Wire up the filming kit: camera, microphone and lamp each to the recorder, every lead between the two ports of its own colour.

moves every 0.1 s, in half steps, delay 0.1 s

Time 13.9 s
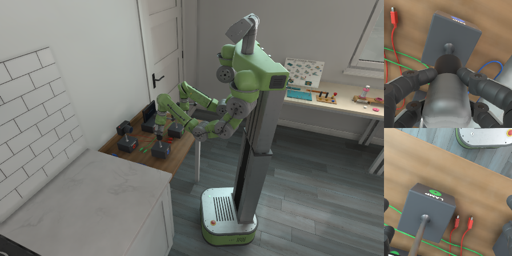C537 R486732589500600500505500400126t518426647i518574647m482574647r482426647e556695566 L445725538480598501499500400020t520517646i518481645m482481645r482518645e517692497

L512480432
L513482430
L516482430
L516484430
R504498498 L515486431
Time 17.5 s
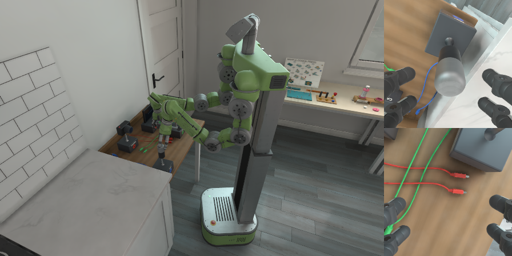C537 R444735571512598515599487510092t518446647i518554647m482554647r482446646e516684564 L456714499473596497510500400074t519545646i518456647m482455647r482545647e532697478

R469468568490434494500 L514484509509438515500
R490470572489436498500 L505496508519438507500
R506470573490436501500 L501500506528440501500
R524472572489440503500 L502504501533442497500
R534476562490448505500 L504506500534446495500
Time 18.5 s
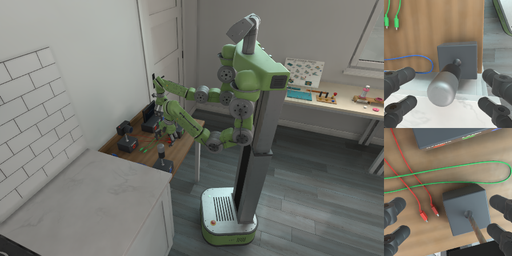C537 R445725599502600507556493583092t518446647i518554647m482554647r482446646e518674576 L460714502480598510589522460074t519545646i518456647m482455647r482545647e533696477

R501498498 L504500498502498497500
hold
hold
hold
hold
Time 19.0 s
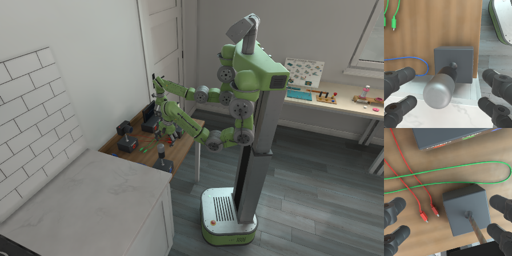C537 R444725599502600508556493582092t518446647i518554647m482554647r482446646e517674576 L460714502483598512591520463074t519545646i518456647m482455647r482545647e533694476

R502498497 L501498498
R504498498
hold
hold
hold
R502492497 L503494499
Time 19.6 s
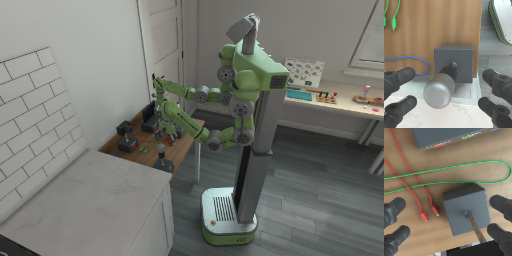C537 R445725599502600508556493582092t518446647i518554647m482554647r482446646e518674576 L460714502483598512591520462074t519545646i518456647m482455647r482545647e533694476

R501480498e497482501 L503482499e500482500
R503466499e497468501 L503468499e500468500
R503462499e497462501 L504462498e500462500
R504472498e497470501 L504470498e498472499
R503486499 Le498486499
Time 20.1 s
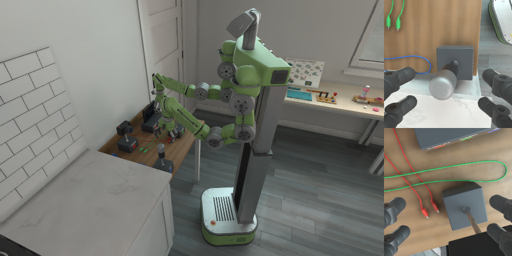C537 R445718599502600508556493582092t518446647i518554647m482554647r482446646e518669576 L460707502483598512591520462074t519545646i518456647m482455647r482545647e533688476

hold
R501498498
hold
hold
hold
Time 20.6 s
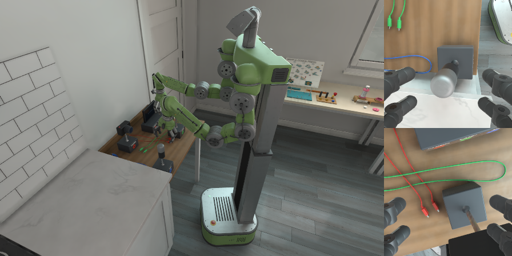C537 R445717598502600508556493582092t518446647i518554647m482554647r482446646e518667576 L460707502483598512591520462074t519545646i518456647m482455647r482545647e533686476

B505498495
B514495488
B524491479
B532487471
B539484464
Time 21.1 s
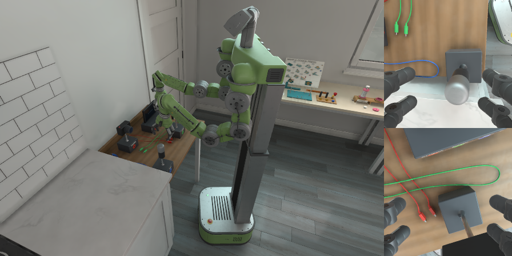C537 R443716606502600508560493580092t518446647i518554647m482554647r482446646e514667579 L454706509483598513589521458074t519545646i518456647m482455647r482545647e526686479

B545482460
B549480457
B550479455
B550479454
B547481456
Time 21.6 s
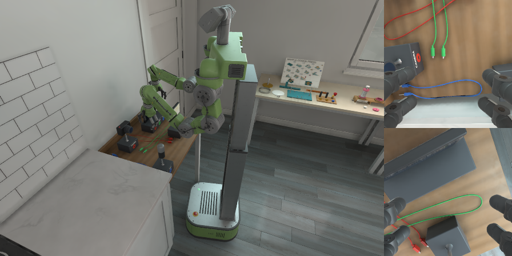C537 R431717638504600507572492569092t518446647i518554647m482554647r482446646e500667598 L426707540486598515581520445074t519545646i518456647m482455647r482545647e496686497

B543482461
B537485466
B530488473
B522492480
B512495489
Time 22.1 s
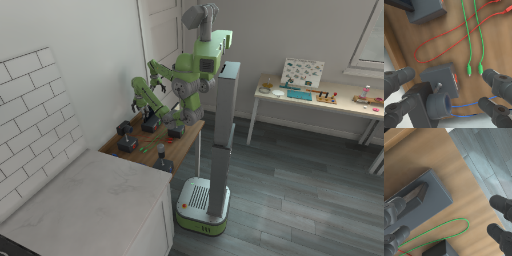C537 R427717664504600506580493559092t518446647i518554647m482554647r482446646e490667617 L410707568488598516573519435074t519545646i518456647m482455647r482545647e472686517

hold
hold
hold
hold
hold
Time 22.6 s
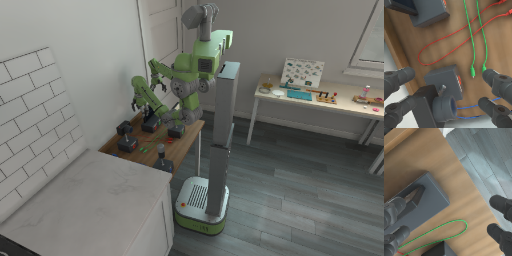C537 R428717665504600507581493558092t518446647i518554647m482554647r482446646e489667619 L410706570488598517572520434074t519545646i518456647m482455647r482545647e469686520

hold
hold
hold
hold
hold
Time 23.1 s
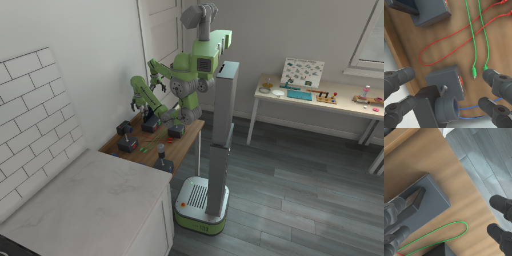C537 R427717666505600506581493558092t518446647i518554647m482554647r482446646e488667620 L409707571488598517572520434074t519545646i518456647m482455647r482545647e469686521

Lt500501500i500498500m500499500r500501500
Lt500507502i500492501m500492501r500508501
Lt500514503i500482502m500482502r500518502
Lt500523501i500476500m500475500r500525500
Lt500521498i500479498m500479498r500521498
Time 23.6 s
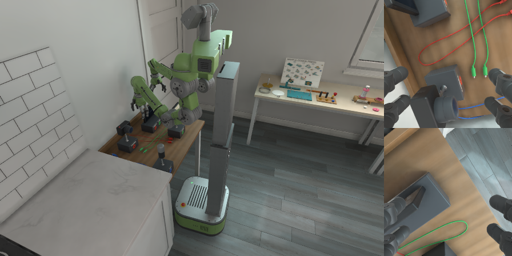C537 R427717666504600506581493558092t518446647i518554647m482554647r482446646e488667620 L409707570488598517572520434097t519556649i518443649m482443648r482557649e469686521

Lt500515497m500488498r500512498
Lt500506498
hold
Li500499500
L502502497t500490500i500506500m500506500r500495500
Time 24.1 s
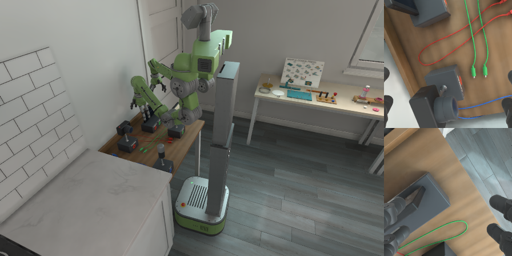C537 R428717666504600506581493558092t518446647i518554647m482554647r482446646e488667620 L409706570488598517572520434126t519575646i518426646m482426646r482574647e469686521

L504510493t500486500i500512500m500511500r500489500
L506524487t500488500i500512500m500512500r500488500
L511540479499498502500t500492500i500511500m500511500r500489500e521522482
L516558470497496501500t500494500i500512500m500511500r500489500e534522472
L520574461496496500500t500495500i500512500m500512500r500489500
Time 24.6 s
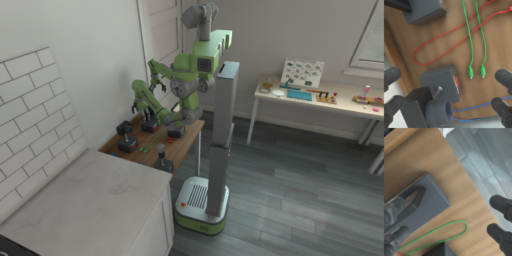C537 R427717666504600506581493558092t518446647i518554647m482554647r482446646e488667620 L410713567488598516573520434101t519559647i518441647m482441647r482559647e471690518

L523586456493496496500t500495500i500512500m500511500r500489500
L524590454492496495500t500494500i500505500m500505500r500496500
L524594451490496494500t500493500i500504500m500505500r500496500
L524594451489496491500i500501500m500501500r500500499
L524588454489496491500t500495500i500516499m500515499r500485499
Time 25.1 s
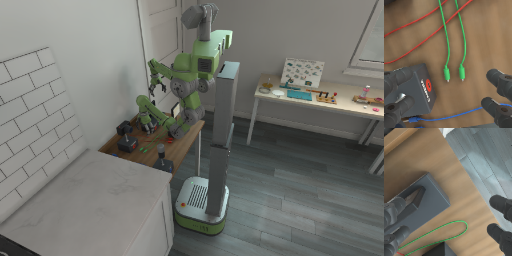C537 R428717666504600506581493558092t518446647i518554647m482554647r482446646e488667620 L417738555493599508576511436079t519549647i518454647m482453647r482548647e482698510

L522584457491498492500t500501500i500501500m500501500r500499500
L519576462493498493500t500498500m500499500r500499500
L514562471495498497500t500488499i500513498m500514498r500485498
L509548482497498498500t500499500i500497500m500498500r500501500
L506530490t500501500
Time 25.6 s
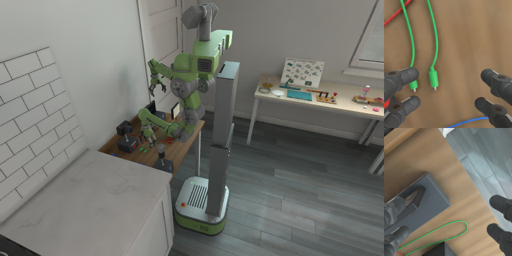C537 R428717666504600506581493558092t518446647i518554647m482554647r482446646e488667620 L422759545499600501578501437060t519541646i518464646m482464646r482536646e488702506

L503516495
L502508497
Lr500502500
hold
hold
L500514504498500499500
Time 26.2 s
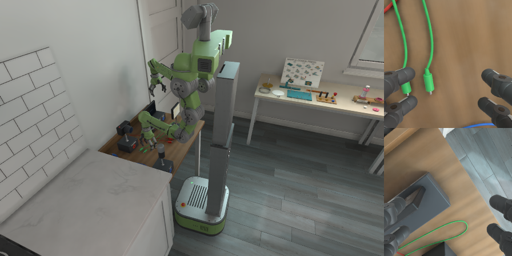C537 R428717666504600506581493558092t518446647i518554647m482554647r482446646e488667620 L422762544499600501578501438073t519545646i518455647m482456647r482544647e489703505

L497530508498502499500
L497538508
L500540504
L501536503
L502528501
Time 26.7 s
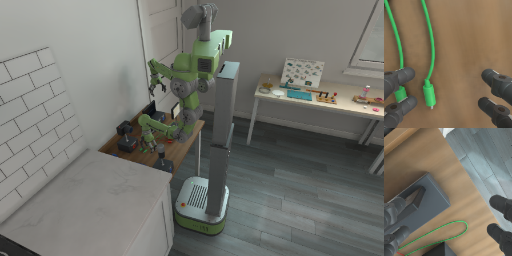C537 R427717666504600506581493558092t518446647i518554647m482554647r482446646e488667620 L421771546500600500578500437073t519545646i518455647m482456647r482545647e487704506

L503522499
L501516498
L501510498
Lm500499500
hold
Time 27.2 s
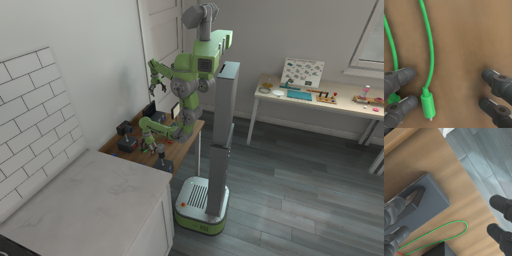C537 R428717666504600506581493558092t518446647i518554647m482554647r482446646e488667620 L421775547500600500578500437072t519545646i518456647m482456647r482545646e487704507

Lm500498500
L502504497i500498500
L506500494
L511498493m500498500
L521496492500496500500
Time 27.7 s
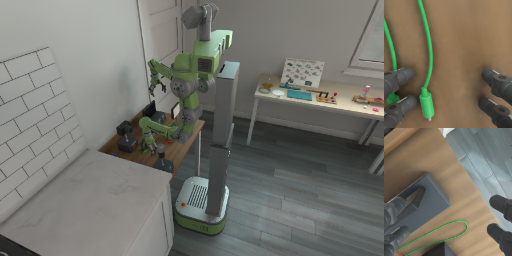C537 R427717666504600506581493558092t518446647i518554647m482554647r482446646e488667620 L422775546500600500578500437074t519545646i518454646m482455647r482545646e487704506

L529496492500492500500
L537498490500490500500m500501500
L540500490500488500500i500501500
L537500490500488500500
L531500491500490500500
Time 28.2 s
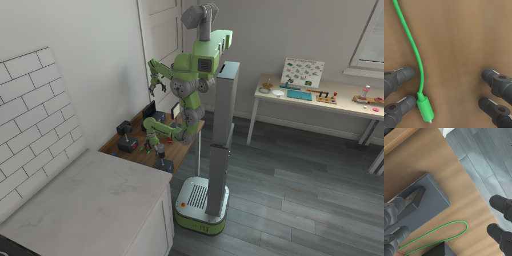C537 R428717666504600506581493558092t518446647i518554647m482554647r482446646e488667620 L430775544500600500583500444074t519545646i518454646m482455646r482545647e494704502

L523500493500492500500
L514498497501494498500
L504484500501496498500
L493472503500496500500
L476470511
